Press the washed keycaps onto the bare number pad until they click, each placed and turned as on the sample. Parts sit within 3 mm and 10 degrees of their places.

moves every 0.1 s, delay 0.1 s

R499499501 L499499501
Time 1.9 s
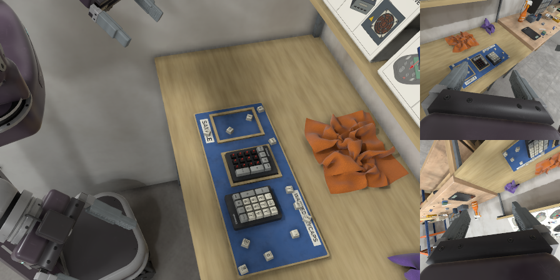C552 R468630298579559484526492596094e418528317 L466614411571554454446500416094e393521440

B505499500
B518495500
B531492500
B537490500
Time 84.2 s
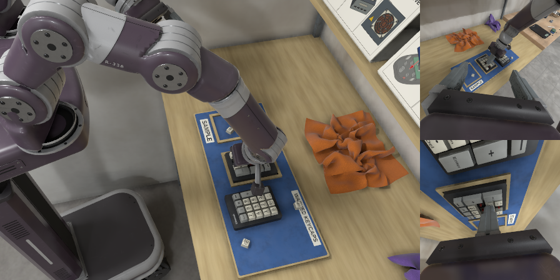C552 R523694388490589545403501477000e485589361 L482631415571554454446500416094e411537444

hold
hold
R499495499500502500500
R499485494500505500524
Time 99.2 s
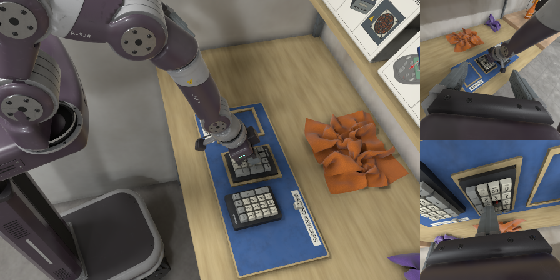C552 R530694386547588510480500598000e471583373 L482631415571554454446500416094e412537444

hold
hold
R500494499
R503485496500500500524
R515482487500500500500
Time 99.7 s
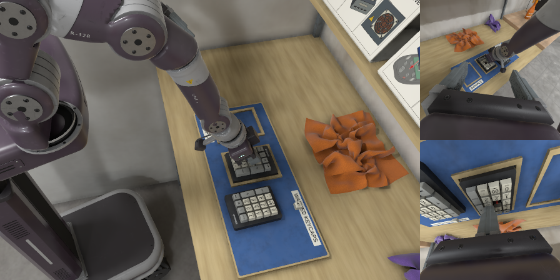C552 R531691385547588510480500598002e470581372 L483631415571554454446499416094e412537444

R524487475
R531493466
R536496462
R539500460500501500500
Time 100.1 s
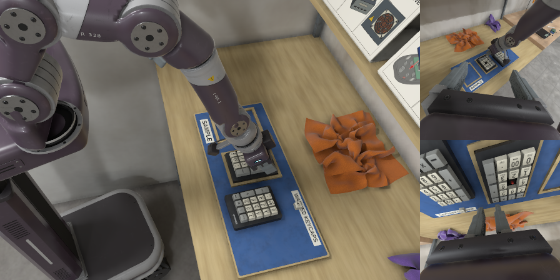C552 R542688375546588510480500598024e484577365 L482631415571554454446500416094e412537444

R537503461
R529507469
R520508479
R510504489
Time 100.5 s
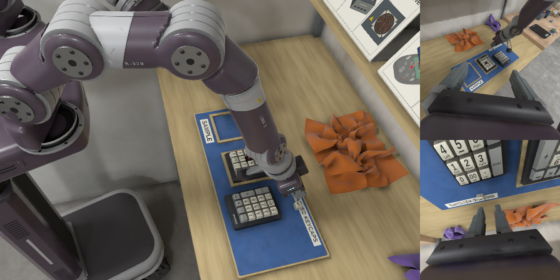C552 R557692359546588510480499598024e496581356 L482631415571554454446500416094e412537444

hold
R501498500
hold
hold
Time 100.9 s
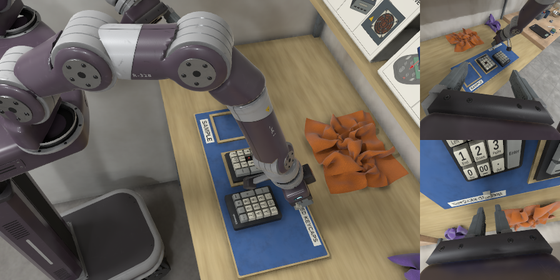C552 R559692358547588509481500598024e496582355 L482631415571554454446499416094e412537444

hold
hold
R498507500
R498516500
R499516500
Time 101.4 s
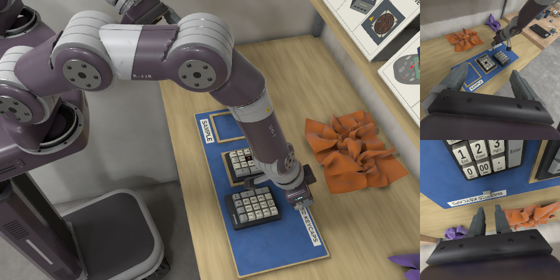C552 R558695358547588509481500598024e497585355 L482631415571554454446499416094e412537444

R499510500
R498505500
R499501500
hold
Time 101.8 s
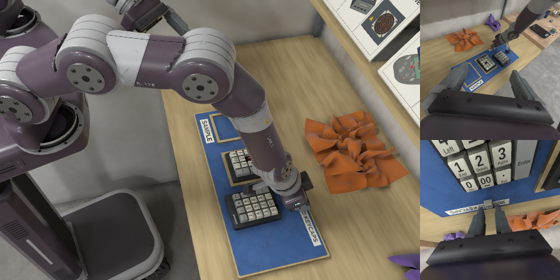C552 R559699358547588509481500598024e497588355 L482631415571554454446499416094e412537444

hold
R498499501500500500488
hold
hold
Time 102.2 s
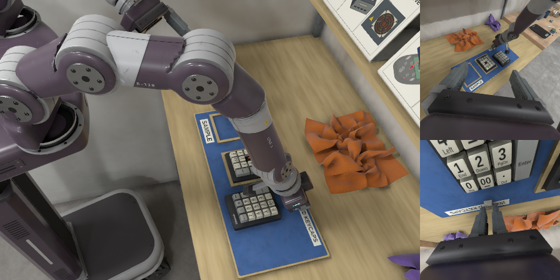C552 R559699358547588509481500598015e497588355 L482631415571554454446499416094e412537444

R499498500
R499498500500500500496
hold
hold
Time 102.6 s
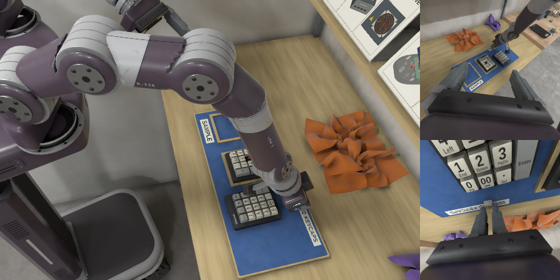C552 R559699358546588509481500598015e497588355 L482631415571554454446499416094e412537444

R496488504499507500500
R492478507499515500500
R488478511500518500500
R485483513500517500500
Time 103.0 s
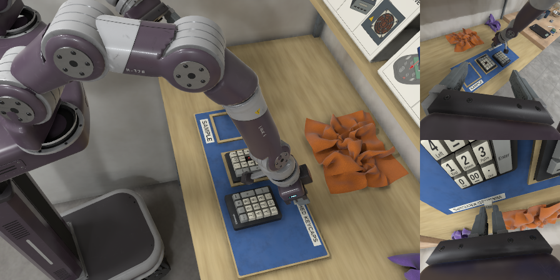C552 R556692361547588499501500600015e489585360 L482631415571554454446499416094e412537444

R485486513500517500500e460510518 Le501499500
R484488514500520500500
R480492518500526501500
R476495522500531501500e480508524
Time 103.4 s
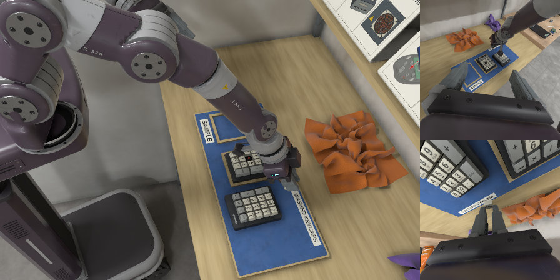C552 R549688367545588486529500596015e473590368 L482631415571554454446500416094e413536444

R475498523500534500500e494501526
R475500523500534500500e501500527
R474502523500534500500e503503526
R473503524500534500500
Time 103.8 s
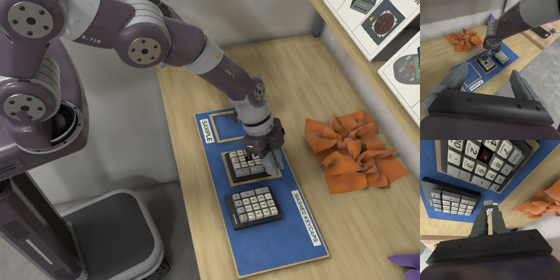C552 R539688377533588467572499569015e471590379 L482631415571554454446499416094e413536444

R472504524500535501500
R474505523500532501500e509508523
R479507519500525501500e512504519
R486507512500516500500e510502513 Le499501500
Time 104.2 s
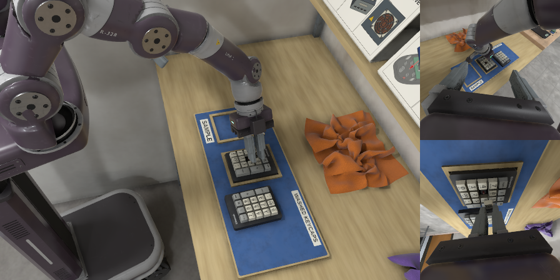C552 R528690386515588455595500530015e474593388 L482631415571554454446499416094e413536443

R493504505500507500500
hold
hold
hold
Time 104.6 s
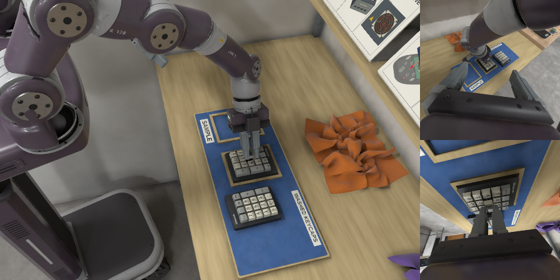C552 R527691387512588454597500524015e475594390 L482631415571554454446500416094e412536443

hold
hold
R500499500
hold
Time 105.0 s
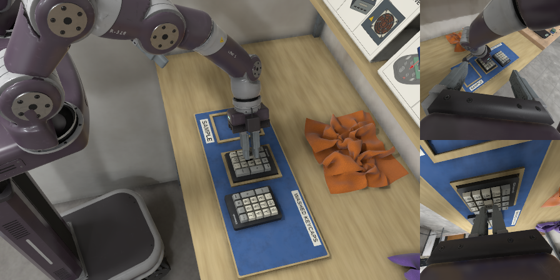C552 R527691387512588454597500524015e475594390 L482631415571554454446499416094e412537444

hold
R499503500500501500500
R499506500
R499506499e504503502
R499503500e506499502 Le502499500
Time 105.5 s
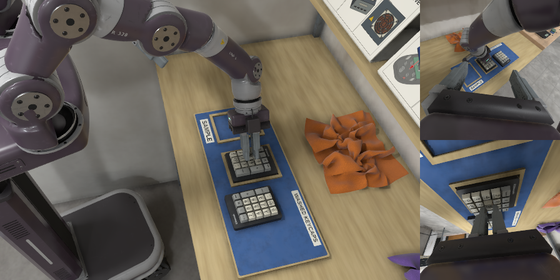C552 R527693387511588454597500523015e476595390 L482631415571554454446499416094e413536444

R499501500
hold
R499499500
hold
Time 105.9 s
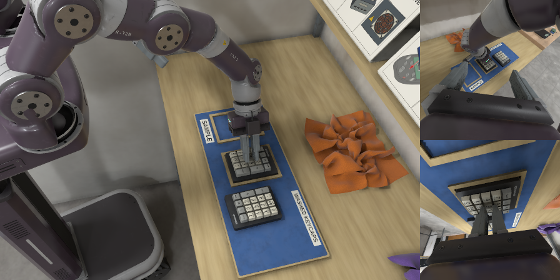C552 R527694387511588454597500523015e477595391 L482631415571554454446499416094e413536443

R499499500500500500514
R499499500500500500506
hold
hold
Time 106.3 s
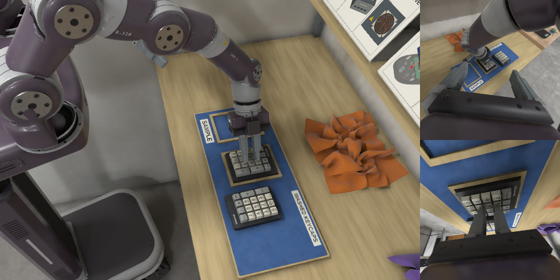C552 R527694387511588454597500523021e477595391 L482631415571554454446499416094e413536443

hold
R499496500
R499494500500500500479
R499495500e502495501 Le500500500
Re502498501
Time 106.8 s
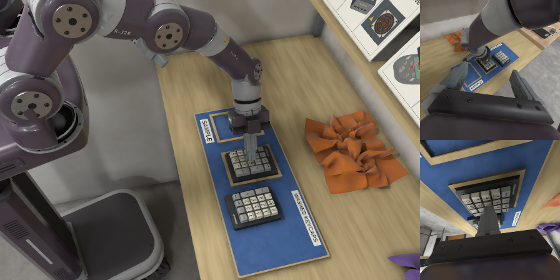C552 R527692387511588454597500523000e477593391 L482631415571554454446499416094e413536443

R499505500
R498510500e504507502
R499507500e504504502
Re502503501
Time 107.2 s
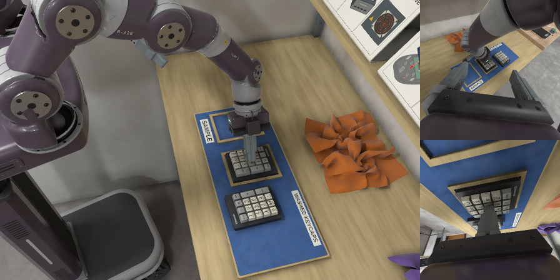C552 R527694387511588454597500523000e478594391 L482631415571554454446500416094e413536443

hold
hold
R498494499500498500500e500490500 Le498500500
R496485497500496500540e498479499 Le497500500
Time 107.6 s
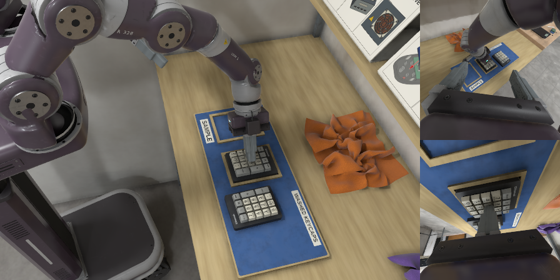C552 R527693387511588454597500524000e478593391 L482631415571554454446499416094e413536444

R490483492500491500540e491474495 Le497500500
R481485485499486499540
R474478480498483499540
R471469478498483500540
